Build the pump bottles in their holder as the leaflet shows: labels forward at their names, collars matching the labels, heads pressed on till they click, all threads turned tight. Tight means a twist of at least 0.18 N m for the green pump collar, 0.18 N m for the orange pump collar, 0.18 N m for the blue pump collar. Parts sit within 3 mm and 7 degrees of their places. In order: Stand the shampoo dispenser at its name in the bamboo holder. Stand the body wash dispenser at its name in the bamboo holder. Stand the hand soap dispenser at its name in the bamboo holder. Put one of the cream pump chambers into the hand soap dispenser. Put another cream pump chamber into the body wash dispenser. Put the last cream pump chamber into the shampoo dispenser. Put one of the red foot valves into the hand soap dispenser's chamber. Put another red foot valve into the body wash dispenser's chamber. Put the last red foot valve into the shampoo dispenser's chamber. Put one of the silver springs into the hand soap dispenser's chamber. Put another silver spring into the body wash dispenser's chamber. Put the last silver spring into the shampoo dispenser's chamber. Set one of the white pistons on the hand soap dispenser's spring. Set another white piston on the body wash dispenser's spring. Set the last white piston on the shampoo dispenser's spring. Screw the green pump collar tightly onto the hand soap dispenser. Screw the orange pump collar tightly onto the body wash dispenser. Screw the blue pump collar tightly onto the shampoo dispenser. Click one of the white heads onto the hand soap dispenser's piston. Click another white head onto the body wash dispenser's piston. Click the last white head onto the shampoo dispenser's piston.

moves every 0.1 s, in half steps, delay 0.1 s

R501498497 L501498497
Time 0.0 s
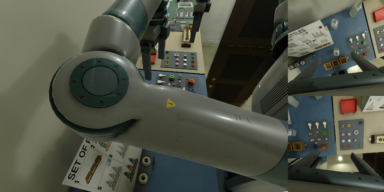C550 R568603439500600500544500590128e648510453 L505590356500600500544500590128e483538275

B500497500
B499490501
B497479502
B495468503
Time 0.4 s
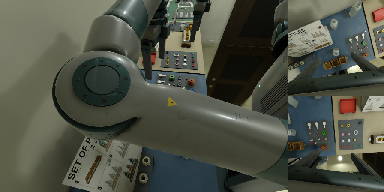C550 R569603441501600501543499590128e650510457 L506590358501600501543499590128e485538279

B494459504
B493452505
B493445505
B492440506
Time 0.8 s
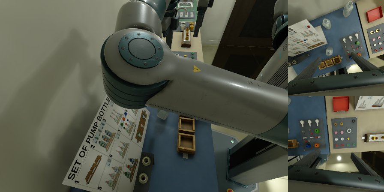C550 R578603456500600500542500591128e657510469 L516590372500600500542500591128e494538289

B492437507
B491435507
B491435506
B492437506
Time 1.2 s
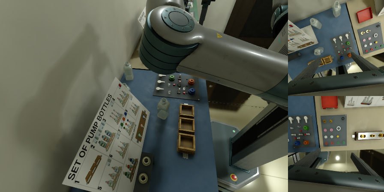C550 R590603478500600500540500591128e668510492 L530590394500600500540500591128e509538309

B492441505
B493447505
B494454505
B495462504
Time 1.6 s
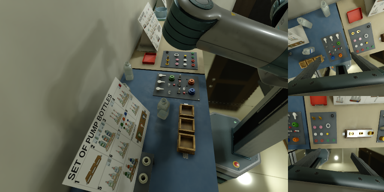C550 R601604499500600500539500592128e679510514 L543590413500600500539500592128e523538329

B496472502
B497482501
hold
hold
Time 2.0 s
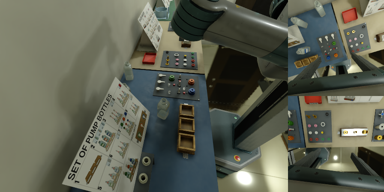C550 R606604508500600500538500592128e684509526 L548590422500600500538500592128e530538339

hold
hold
hold
hold
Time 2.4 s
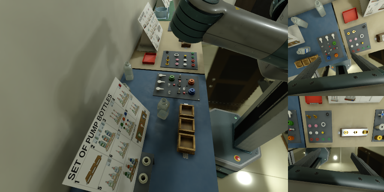C550 R606603507500600500538500592128e685510526 L548590421500600500538500592128e530538339

hold
hold
hold
L490510474500490500462
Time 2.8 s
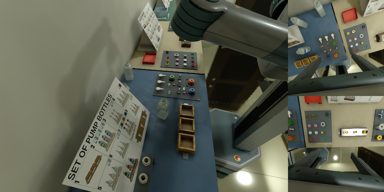C550 R606603507500600500538500592128e685510526 L548590421500600500538500592128e530538339

L482524451499480498500
L470540425499468496500
L463548409499460496500
L458552400501452496500
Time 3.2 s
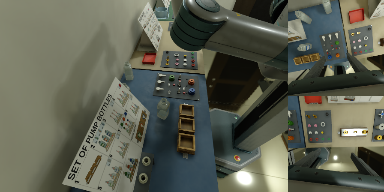C550 R606603507500600500538500592128e685510526 L544595413502600500526500597090e529541332

L458554398501446496500e498538392
L458554398500442494500e504536393
L458552400500440494500e510536391
L458554398500440494500e516538389
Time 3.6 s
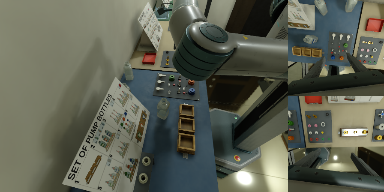C550 R606603507500600500538500592128e685510526 L535606393505600501488499599090e529549308

L458554398501440496500
L458554398501440496500
L458554400501440496500
L456556400501442496500
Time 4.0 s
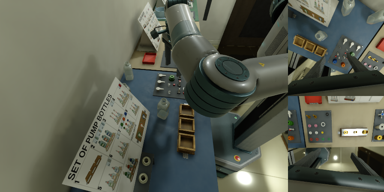C550 R606603507500600500538500592128e685510526 L528615378507600504457499590090e532554293

L456554400503444495500
L457554402503448497500e543530412
L461552409501454498500e543528419
L469552428502466499500
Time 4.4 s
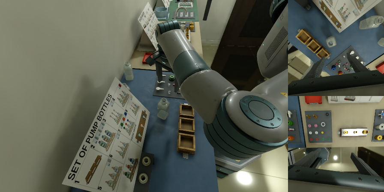C550 R606603507500600500538500592128e685510526 L520625360508599508429500571090e539561275

L479548448500476500500
L488534472
L497518488500494500500
hold
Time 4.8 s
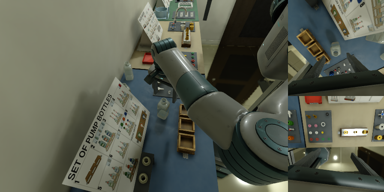C550 R606603507500600500538500592128e685510526 L516633352508599510420500560090e544566266

hold
hold
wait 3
L502496499
hold
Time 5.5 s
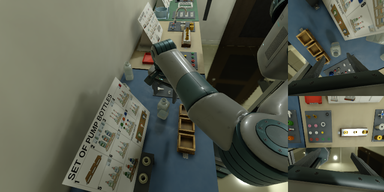C550 R606603507500600500538500592128e685510526 L516633352507599510420500560090e544566266

hold
hold
L501526496
L498556494500498500500
L498584492500496500500
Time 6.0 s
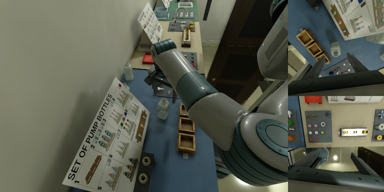C550 R606603507500600500538500592128e685510526 L516634352507599510420500560090e544566266

L496592495
L499586496e497528503
L501572498
L502544499
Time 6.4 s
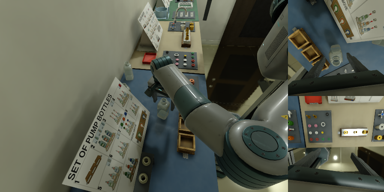C550 R606603507500600500538500592128e685510526 L515649351508599510419500558090e544573266

L502522499
hold
hold
hold
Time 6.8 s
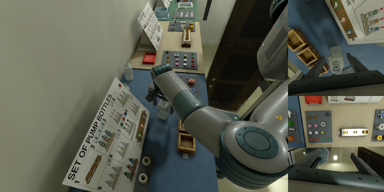C550 R606603507500600500538500592128e685510526 L515655351507599510419500558090e544574267

L502498499500500500460
L502498499500500500460
L502498499500500500460
L502498499500500500460
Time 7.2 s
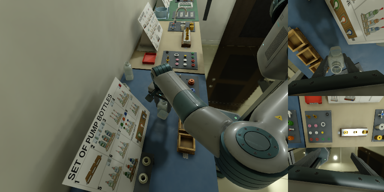C550 R606603507500600500538500592128e685510526 L515655351507599510419500558055e544574266

L502498499500500500490
L502498499500500500490
L502498499500500500490
L502494499500500500490
L504488499
L506468500501502502500
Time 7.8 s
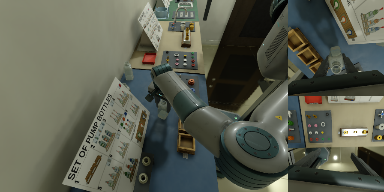C550 R606603507500600500538500592128e685510526 L516655351508599510419500558051e544574266

L513448500501508502500
L535430500500536500500
L560426499500566500500
L585436498500592500500
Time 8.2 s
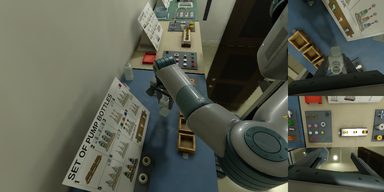C550 R606603507500600500538500592128e685510526 L519646351508599510427499568051e544572265

L598448499500602500500e498476507
L606458498498608499500
L606466498498606499500
L596480499499592498500
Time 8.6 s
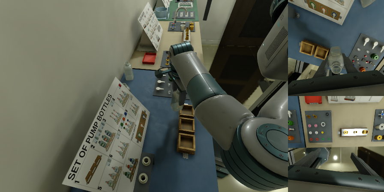C550 R606603507500600500538500592128e685510526 L536637351511599503479499598051e545568265

L579498500499574498500
L554524499499546498500
L531540499499524498500
L512536499
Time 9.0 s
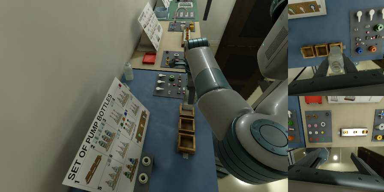C550 R606603507500600500538500592128e685510526 L548638351511599498520500598051e543568267

L504522499
hold
L502500499
hold
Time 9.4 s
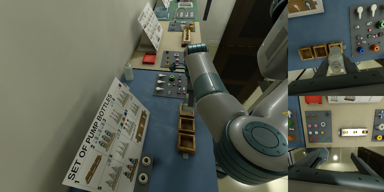C550 R606603507500600500538500592128e685510526 L549642351512599498522500597051e543570267

hold
L502516499e497504505
L502534499e497512503
L502544499e497516505
L502542499
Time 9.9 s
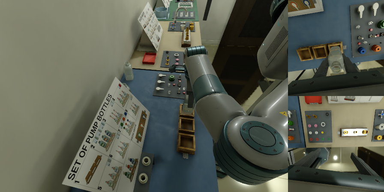C550 R606603507500600500538500592128e685510526 L549647351512599498522500597051e543572268

L502538499
L502534499
L502522499
L501510498
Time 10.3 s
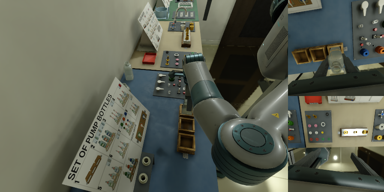C550 R606603507500600500538500592128e685510526 L549653351512599498522500597051e542575268

hold
hold
hold
L502498499500500500520
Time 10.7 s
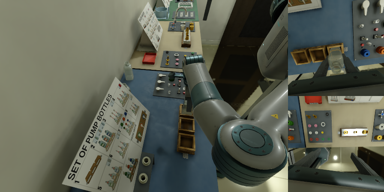C550 R606603507500600500538500592128e685510526 L549653351512599498522500597051e543575268

hold
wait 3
L500496500
L500490500
L502466499
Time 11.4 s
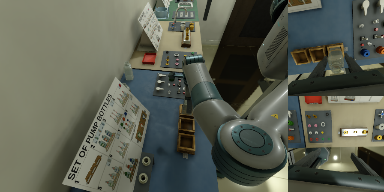C550 R606603507500600500538500592128e685510526 L549653351512599498522500597071e543575268

L502440499
L502408499
L496392501500496500500e501450502
L479400508501482502500e498452509
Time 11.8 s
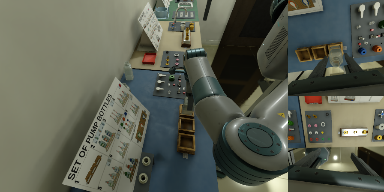C550 R606603507500600500538500592128e685510526 L549644351512599498522499597071e543571267

L457424517499464504500e495460510
L423452529499442504500e486474525
L397470538500426506500e480482533
L379480543498414509500e474484545
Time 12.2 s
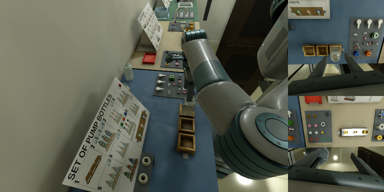C550 R606603507500600500538500592128e685510526 L542630353510600500504500600071e542564269

L374486545497408511500
L374486545495402512500
L373486543495398512500
L373486543493394510500
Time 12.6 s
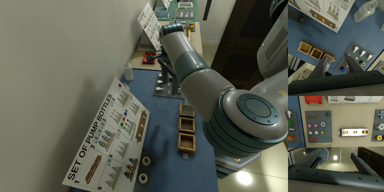C550 R606603507500600500538500592128e685510526 L517626362504600502444501583071e536561280

L373486543490394509500e465480587
L373486543490394507500e465480600
L374486541490396507500e465482610
L376488540489400505500e469484622
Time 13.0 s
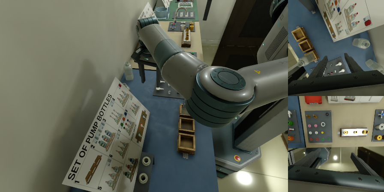C550 R606603507500600500538500592128e685510526 L497624369501600498408502540071e531558292

L379492542489404505500e472492633
L388508539488414503500
L398528536490422503500
L420548525492438502500
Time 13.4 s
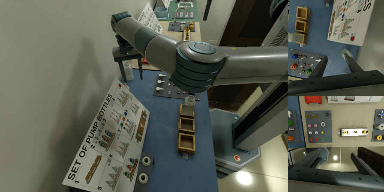C550 R606603507500600500538500592128e685510526 L476623377504600492402502482071e526556314

L444556516495456504500
L471546506497474503500
L488528501
hold
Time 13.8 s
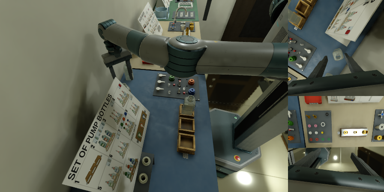C550 R606603507500600500538500592128e685510526 L464632381507599490412501453071e525562331

hold
hold
hold
hold
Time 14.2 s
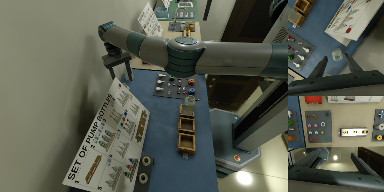C550 R606603507500600500538500592128e685510526 L464633381506599490413500451071e525563332

hold
L503500495
hold
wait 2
L499526496500492500518
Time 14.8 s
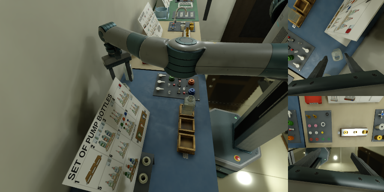C550 R606603507500600500538500592128e685510526 L464633381506599490413500451071e524563331

L499556496500486500500
L499584496500484500500
L497592497501486502500
L499586496
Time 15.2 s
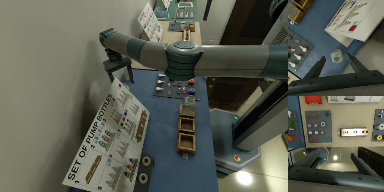C550 R606603507500600500538500592128e685510526 L463641381507599490416500446089e524568332

L501570496
L503544497
hold
L502504499
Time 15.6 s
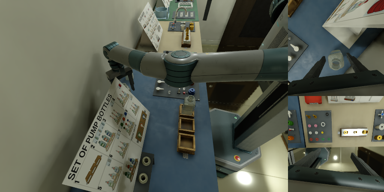C550 R606603507500600500538500592128e685510526 L463655380507599490418500443089e524575333

hold
hold
L501498498500500500460
L501498498500500500460
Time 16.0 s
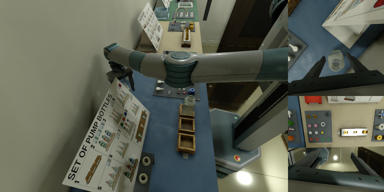C550 R606603507500600500538500592128e685510526 L463656380507599490418500443087e524575333

L503498497500500500460
L503498497500500500460
L501498498500500500490
L501498498500500500490
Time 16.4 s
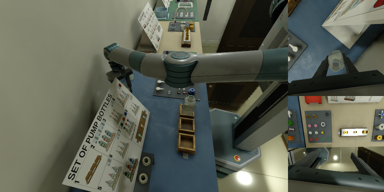C550 R606603507500600500538500592128e685510526 L463656380507599490418500443052e524575333

L502498499500500500490
L504496499500500500490
L504488499
L503466497500502500500
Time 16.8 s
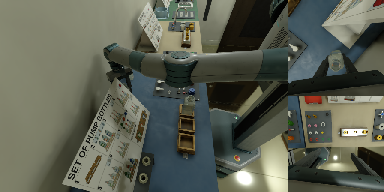C550 R606603507500600500538500592128e685510526 L463655380507599490418500443051e524576334

L501442498502504499500
L503410495502518499500
L505386494500530500500
L507370494500542500500
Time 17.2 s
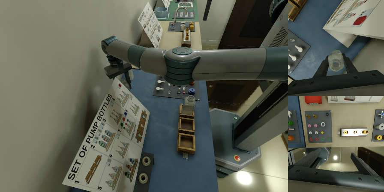C550 R606603507500600500538500592128e685510526 L463645380506599490415500448051e524571332

L508366493500548500500
L510368491499552498500
L509368489499554498500
L513368488499556498500
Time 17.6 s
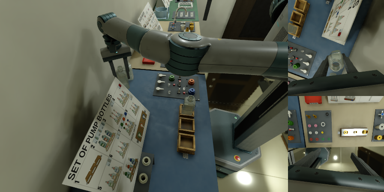C550 R606603507500600500538500592128e685510526 L464618379503599489402500480051e525556328

L517372487500556500500
L528392481500552500500
L542422471500548500500
L564458454500550500500e513472415
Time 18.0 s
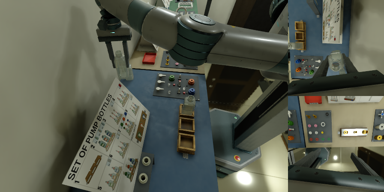C550 R606603507500600500538500592128e685510526 L467600377499599489400500509051e527547325

R501498498 L585488442499554498500
L599512432499560498500
L607526429499562496500
L608534429501564496500
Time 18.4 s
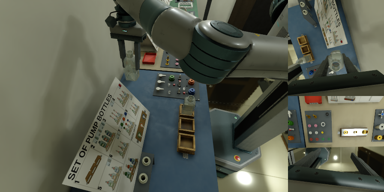C550 R606603507500600500538500592128e685510526 L484599366493599489411499546051e531545300

L609536431501566496500
L609540431501566498500
L609540431499564498500e544530393
L609542431499564498500e548530401
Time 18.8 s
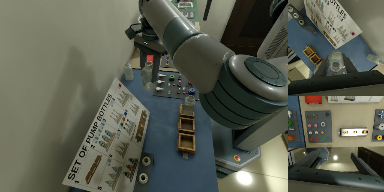C550 R606603507500600500538500592128e685510526 L502606354489599493437499578051e538550279

L608542433499562496500e551532404
L608542433499562496500e556538405
L608542433499560496500e561536407
L610542433499558498500
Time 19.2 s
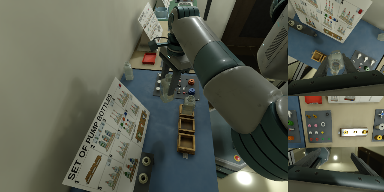C550 R606603507500600500538500592128e685510526 L521613342487599497471499596051e549556262

L608544433499556498500
L599552440501552498500
L583566449499548496500
L557586467499544496500
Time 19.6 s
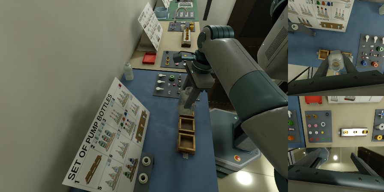C550 R606603507500600500538500592128e685510526 L538622331487599501503499600051e561563247

L531600485499540498500
L513598496499528498500
L506580500500516500500
L504550499
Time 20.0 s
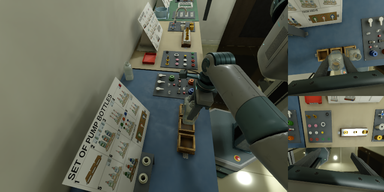C550 R606603507500600500538500592128e685510526 L541638329489599502521500598051e565568244

L504522499
hold
hold
hold
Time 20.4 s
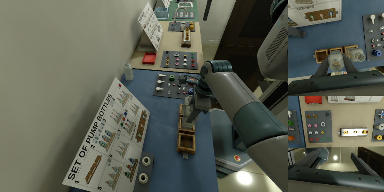C550 R606603507500600500538500592128e685510526 L542642329488599503523500597051e565571244

hold
hold
L501498502
hold
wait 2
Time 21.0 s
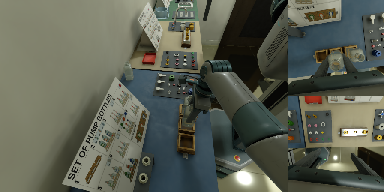C550 R606603507500600500538500592128e685510526 L541642329489599503523500597051e565571244

L502516499
L504534499e499504502
L504544501e496508501
L502540499e495508504
L502538499e496512501
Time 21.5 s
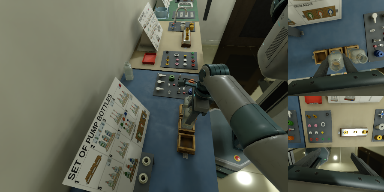C550 R606603507500600500538500592128e684509526 L542647329489599503523500597051e564571244

L502534499e495508504
L502522501
hold
hold
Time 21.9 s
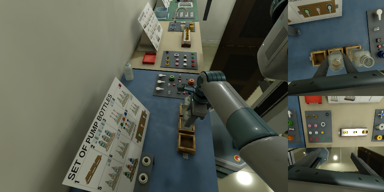C550 R606603507500600500538500592128e685510526 L542653329488599503523500597051e563573245

L502500499
hold
L502500499502500499520
hold
hold
